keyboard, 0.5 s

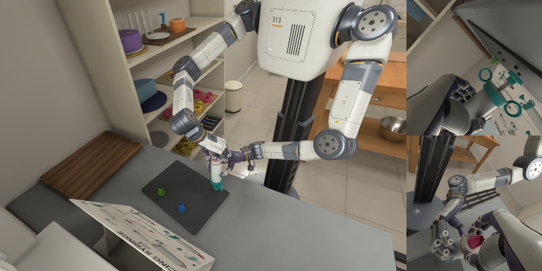R 13 580 556, -1 100 0, 100 1 0, 31, tips 14 23 124, 24 69 125, 6 70 125, -9 40 60, -21 40 54. L 11 659 556, -55 -4 -83, 83 -5 -55, 36, tips 15 -20 124, 21 -71 125, 4 -71 125, -12 -72 121, -28 -68 109. Camera 787, -4 64 77, 100 6 0

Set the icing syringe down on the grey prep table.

R> a1 f1 s1 e56 l1 x15 ring 0 0 -2 little -1 1 -3 L> x15 little 1 -2 0
